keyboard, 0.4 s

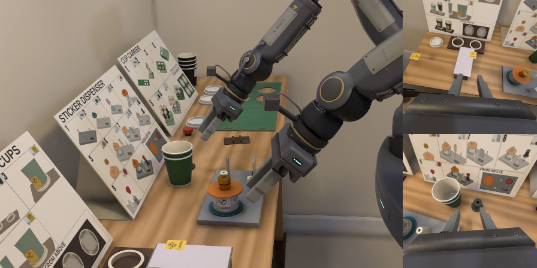R -32 531 1275, -66 75 -9, -14 -1 99, 46. L 60 447 797, -67 74 6, 9 0 100, 34. Base. Camera 1444, -3 39 92, 100 7 0

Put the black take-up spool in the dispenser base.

R> a28 f11 w22 q1 l1
